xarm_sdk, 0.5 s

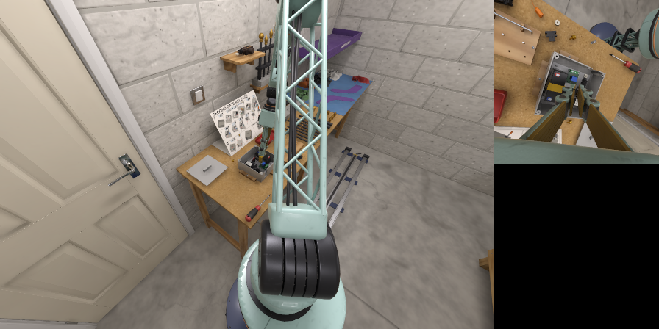R 445 -497 945, -8 35 -93, -22 91 36, 7. Base. Head -51 47. Camera 31 149 1652, 43 -53 -73, -77 -63 0
arm.set_servo_cartesian([445.0, -496.6, 945.4, 158.7, 0.2, -166.6])
arm.set_gripper_position(35)
base.move(0.0, 0.0, 0.0)
head.move(-50.6, 47.0)

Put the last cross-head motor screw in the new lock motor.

arm.set_servo_cartesian([442.5, -470.1, 925.8, 172.8, 9.7, -144.9])
arm.set_gripper_position(0)
base.move(0.0, -0.1, 0.0)
